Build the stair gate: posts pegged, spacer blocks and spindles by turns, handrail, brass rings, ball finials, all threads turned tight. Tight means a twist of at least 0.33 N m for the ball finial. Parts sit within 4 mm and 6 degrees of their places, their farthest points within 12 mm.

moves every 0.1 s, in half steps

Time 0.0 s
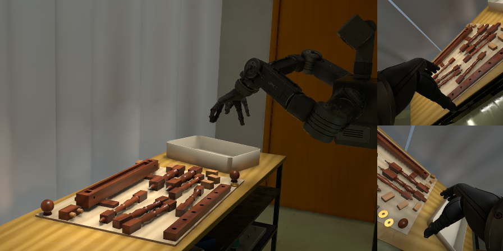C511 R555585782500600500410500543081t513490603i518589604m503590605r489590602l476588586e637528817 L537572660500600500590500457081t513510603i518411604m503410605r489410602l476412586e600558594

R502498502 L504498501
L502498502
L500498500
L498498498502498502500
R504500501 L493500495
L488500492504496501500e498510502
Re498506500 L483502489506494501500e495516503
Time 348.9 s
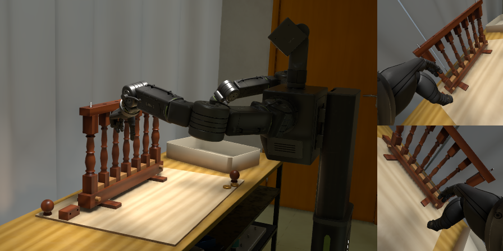C511 R515600759491600503401491514058t513504605i520574605m505574605r492534555l482533550e608552794 L453583646504596529566519427058t513496604i520426606m505426605r492466556l482467550e519556561

R597618487498478492500 L512558405515536493500
R597618487498478492500 L512546422513530495500
R597618487498476490500 L510536441509524496500
R597618487498476490500 L508522461
R594618490498478492500 L504512481502508498500
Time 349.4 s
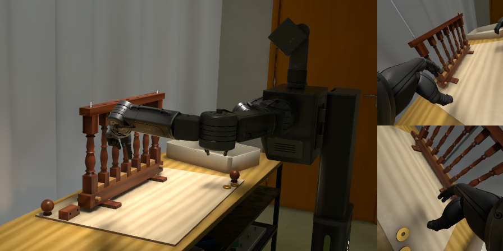C511 R536626756497600501400497496058t513504605i520574605m505574605r492534555l482533550e623562793 L456594628515592536549524416058t513496604i520426606m505426605r492466556l482467550e524560558

R578618491499482494500
R558614493499488496500
R536600494499492496500
R520580496
R508552498 L502498500
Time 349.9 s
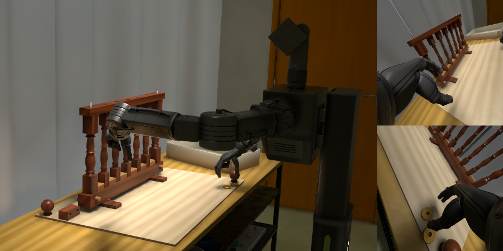C511 R546647754500600500401500488058t513504605i520574605m505574605r492534555l482533550e625567793 L456595627517592535548524416058t513496605i520426606m505426605r492466556l482467550e523560558

R504526499
hold
hold
hold
hold
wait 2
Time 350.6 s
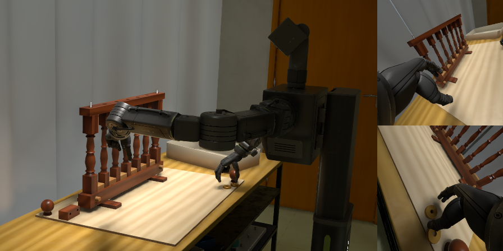C511 R547651754501600500401501487058t513504605i520574605m505574605r492534555l482533550e623568793 L456594627517592535548524416058t513496605i520426606m505426605r492466556l482467550e523560558

R500500502
R498500502
hold
hold
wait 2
R504502499500500502500
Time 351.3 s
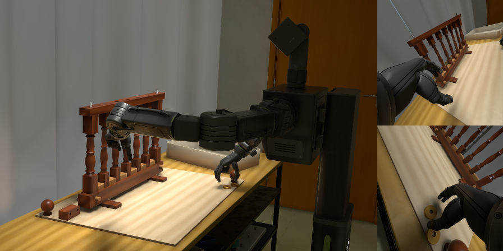C511 R546651755501600500401501487058t513504605i520574605m505574605r492534555l482533550e623568793 L456594627517592535548524416058t513496605i520426606m505426605r492466556l482467550e523560558

R504508499
R504520499500502502500
R502530500
R502534500
R502532500
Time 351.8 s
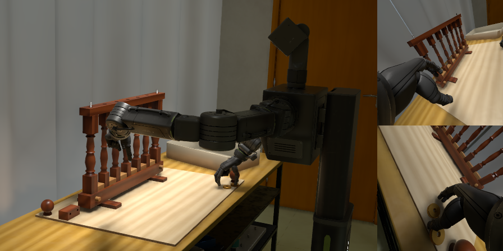C511 R546656755500600500401500488058t513504605i520574605m505574605r492534555l482533550e621569793 L456594627517592535548524416058t513496605i520426606m505426605r492466556l482467550e523560558

R502522500
R502512500
hold
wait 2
Rt500503500i500497500m500497501
Rt500505500i500495500m500495500
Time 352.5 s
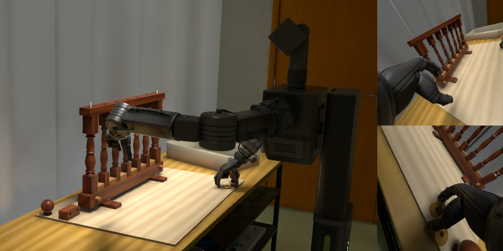C511 R546658755499600500401499488056t513505605i520573605m505574605r492534555l482533550e620570793 L456594627517592535548524416058t513496605i520426606m505426605r492466556l482467550e523560558

hold
Rt500505500i500495500m500495500
Ri500495500m500495500
Rt500505500m500495500
Rt500505500i500495500m500495500
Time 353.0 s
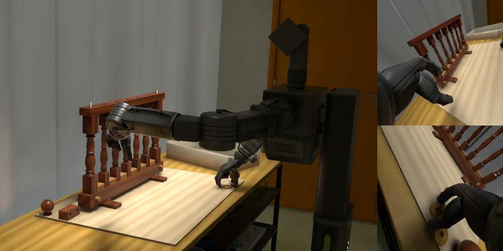C511 R546657755500600500401500488048t513507604i520569605m505568605r492534555l482533550e620570793 L456594627517592535548524416058t513496605i520426606m505426605r492466556l482467550e523560558

Rt500505500i500495500m500495500
Rt500505500m500495500
Rt500505500i500495500m500495500
Rt500505500m500495500
Rt500505500i500495500m500496500
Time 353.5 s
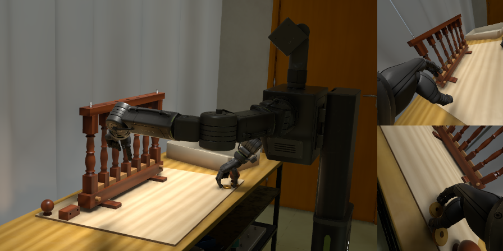C511 R546657755500600500401500488042t513510605i520567606m505561605r492534555l482533550e620570793 L456594627517592535548524416058t513496604i520426606m505426605r492466556l482467550e523560558

Rt500505500i500495500m500496500
Rt500505500i500495500m500501500
Rt500505500i500494500m500501500
Rt500506500
Ri499493499
Rt500506500i499493499
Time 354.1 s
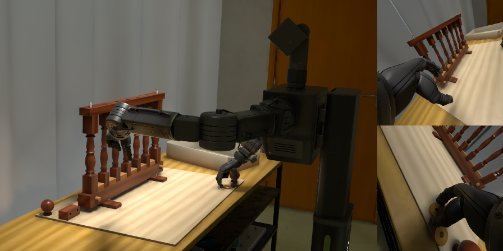C511 R546657755500600500401500488035t512513605i520562605m505560605r492534555l482533550e620570793 L456594627517592535548524416058t513496605i520426606m505426605r492466556l482467550e523560558

Ri499493499
Rt500506500i500495500
Rt500507499i500501500
Rt501508499i500498500m500497500
Rt502518496i499494498m500493498r500500498l500500498
Rt503526493i499489497m500489496
Rt503527492i499488497r500500497l501500498
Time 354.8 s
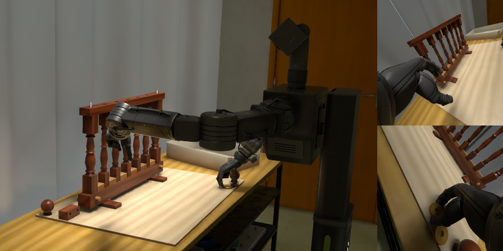C511 R547657755500600500401500488029t512516605i520558605m505557605r492534554l482533548e619570793 L456594627517592535548524416058t513496605i520426606m505426605r492466556l482467550e523560558

Rt503528492i499488497m500490496l501501498
Rr500500498
Ri498488497r500500498l500500498
Rr500500498l500500498
hold
Rr500500498l500500498
R500498502
R500492502
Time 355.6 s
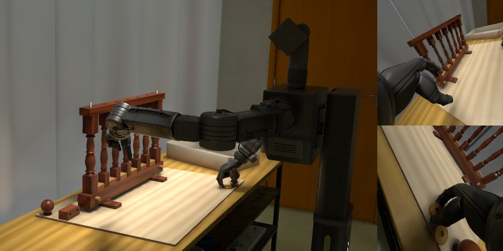C511 R547657755500600500401500488028t512516605i520557605m506557604r492534549l482533544e619570793 L456594627517592535548524416058t513496605i520426606m505426605r492466556l482467550e523560558

R500468502r500501498l500501499
R502432500t502523493i498489497m499491497
R495398503t502519495i499490497m499493498
R481376508500502500500r499501499l500501499
R462370514500506500500t502521494i499489497m500491497
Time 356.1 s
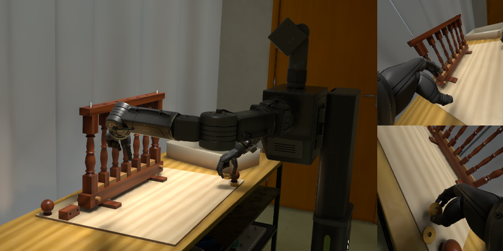C511 R545644756500600500401500489028t512517605i520558605m505558605r492535547l482535543e626566792 L456594627517592535548524416058t513496605i520426606m505426605r492466556l482467550e523560558

R444374523500508500500t502524493i498487496m500490496
R429380530500512500500t503526492i498486496m500489496r500501500
R421382532498512500500
R419382534498514500500
R419382534500514502500
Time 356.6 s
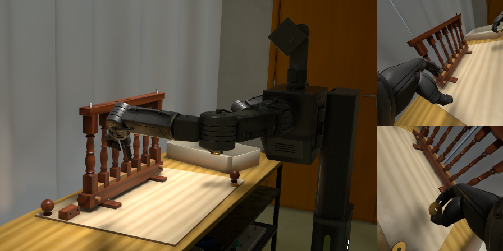C511 R533623761500600500400500495028t513517604i521558605m505558605r492536547l482535542e622562793 L456594627517592535548524416058t513496604i520426606m505426605r492466556l482467550e523560558

R419382534500514502500
R419384532500514502500
R419384532500514500500
R419384532500514500500
R419382534500514502500
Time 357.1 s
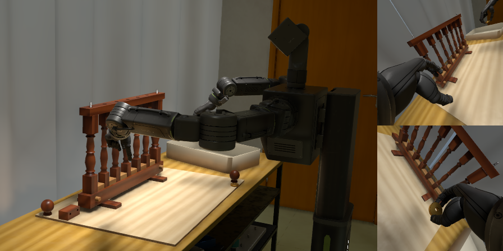C511 R515597768500600500400500506028t513517604i521558605m505558605r492536547l482535542e609554794 L456594627517592535548524416058t513496604i520426606m505426605r492466556l482467550e523560558

R419382534500514502500
R419382534500514502500e420444483
R419384534500512502500e419438477
R419382534500514502500
R419382534500514502500
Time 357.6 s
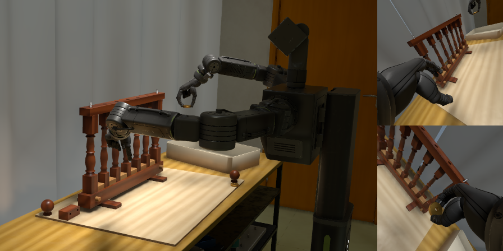C511 R498574775500600500401500515028t513517604i521558605m505558605r492536547l482535542e594544791 L456594627517592535548524416058t513496605i520426606m505426605r492466556l482467550e524560558

R412392538502514502500
R403412542502510502500
R395442545502508502500
R393474546
R403496542
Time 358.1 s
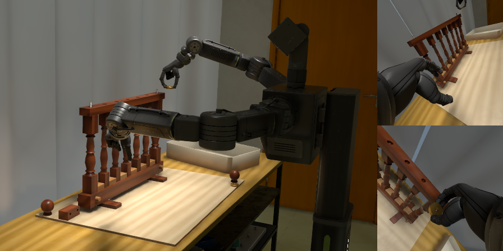C511 R479558784500600500402500522028t513518604i521558605m505558605r492536547l482535542e574536782 L456594627517592535548524416058t513496605i520426606m505426605r492466556l482467550e524560557

R420508536
R444510526
R471508517
hold
hold
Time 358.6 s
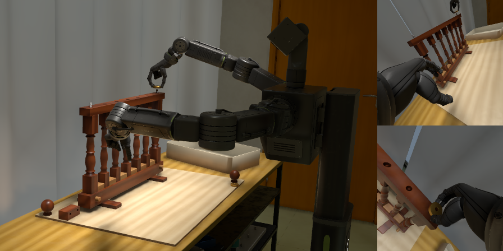C511 R467559788500600500402500522028t513518604i521558605m505558605r492536547l482535542e561537774 L455595627517592535548524416058t513496605i520426606m505426605r492466556l482467550e524560557

hold
R502500502
hold
hold
hold
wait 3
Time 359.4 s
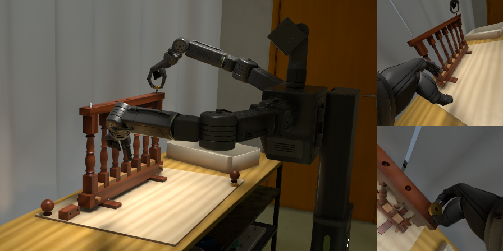C511 R467559789499600500403499522028t513518604i521558605m505558605r492536547l482535542e561537773 L456594627517592535548524416058t513496605i520426606m505426605r492466556l482467550e524560557

R506500501
hold
hold
R506498499
hold
hold
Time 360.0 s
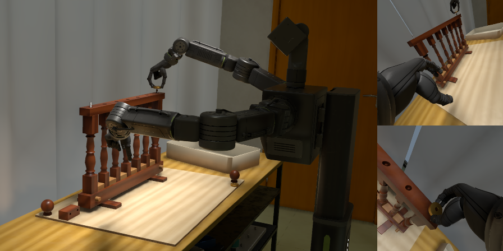C511 R467559789499600500403499522028t513518604i521558605m505558605r492536547l482535542e561538774 L456594627517592535548524416058t513496605i520426605m505426605r492466556l482467550e524560557

hold
R504498501498500500500i497485495
R503500503
R503502503496500499500
R503508503e496498493
R504510501e497500497
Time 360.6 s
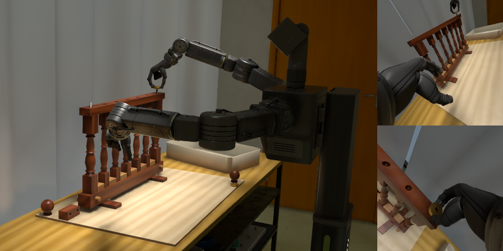C511 R467560789500600499403500522028t513517605i519558605m505557605r492536547l482535542e561538774 L456594627517592535548524416058t513496604i520426606m505426605r492466556l482467550e524560557

R504512499
R504514499
R504514501
R504498501
hold
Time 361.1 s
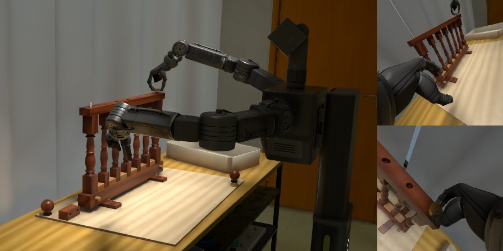C511 R467562789500600498403500522028t513517605i519558605m505557605r492536547l482535542e562538774 L456594627517592535548524416058t513496605i520426606m505426605r492466556l482467550e524560557

hold
hold
hold
hold
R504490499
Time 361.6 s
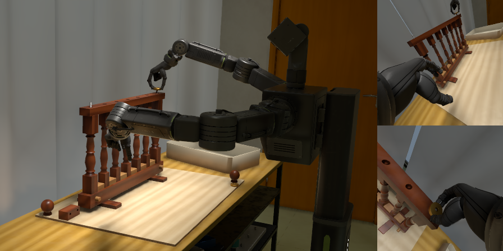C511 R467561789500600498403500522028t513517605i519558605m505557605r492536547l482535542e561538774 L456594627517592535548524416058t513496605i520426606m505426605r492466556l482467550e524560557

R504484499
R504482499502500502500t501526492
R502486500504500501500
R502492500
hold
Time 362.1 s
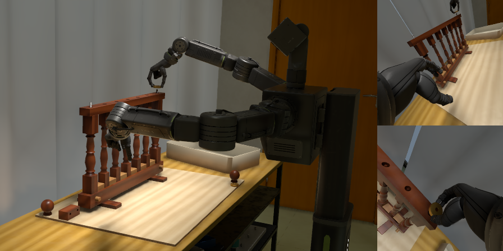C511 R467559789500600500403500522028t512517604i519558605m505557605r492536547l482535542e561537773 L456594627517592535548524416058t513496605i520426606m505426605r492466556l482467550e524560557

hold
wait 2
R504500501
R506504501501500504500
R506508499
R506512499
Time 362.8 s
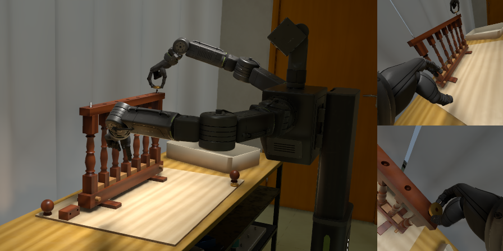C511 R467560789498600501403498522028t512517604i519558605m505557605r492536547l482535542e562537774 L456594627517592535548524416058t513496605i520426606m505426605r492466556l482467550e524560557

R504512499
R504514501
R504514501
R504514501
R504514501
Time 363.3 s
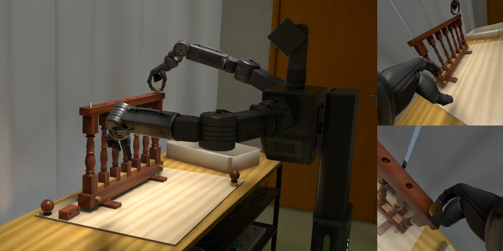C511 R467563789498600501403498522028t512517604i519558605m505557605r492536547l482535542e563539775 L456594627517592535548524416058t513496604i520426606m505426605r492466556l482467550e524560557

R504514499
R504514499
hold
R504504501
hold
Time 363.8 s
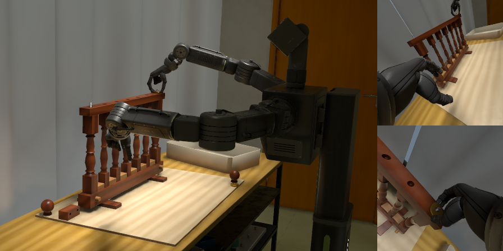C511 R467565789498600501403498522028t511517604i519558605m505557605r492536547l482535542e563540776 L456594627517592535548524416058t513496605i520426606m505426605r492466556l482467550e524560557

hold
Rt502515497i500492498m500494498
Rt500501500i500499500m500499500
Rt500499500i500501500m500501500
Rt500499500i499502500m500501500
R502498502t500499500i499502500m500502500
R502494502t500498500i500502500m500502500
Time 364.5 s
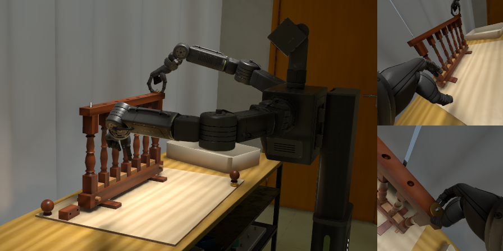C511 R467565789498600501403498522033t511515605i519561605m505560605r492536547l482535542e563540776 L456594627517592535548524416058t513496605i520426606m505426605r492466556l482467550e524560557

R504486501t501493500i500507500m500508500r500499502l500499501
R504474499t501492500i501509500m500510500r500499503l500498504
R504462499t501495500r500497504
R509454496r500499505l500500504
R538460486l501500503
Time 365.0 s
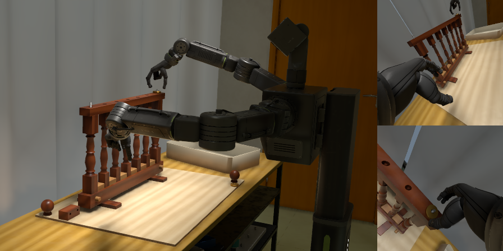C511 R467559789498600501403498522049t512508605i520570605m505570605r492534552l482533547e562538775 L456594627517592535548524416058t513496604i520426606m505426605r492466556l482467550e524560557

R574474472r500501503l501500503e571482544
R606488462r500500502l501499502e604490563
R624500461498498500500e616500565
R631522471493490504500r500500501l500500501e623524565
R626544487487482507500e630546562
